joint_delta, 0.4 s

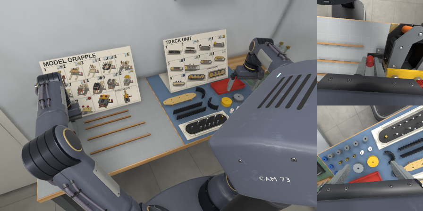R joints 0 12 -28 77 -12 83 -7, 410 -454 162, 0 0 -100, 34 94 0, 110. L joints 7 28 1 69 -21 97 -3, 465 334 121, -28 0 -96, 1 100 -1, 20. Torso joints 411. Base. Camera -43 204 749, 61 -29 -73, -39 -92 4

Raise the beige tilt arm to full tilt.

R500501500500500500500500 L494540496434497563492480 B500500500
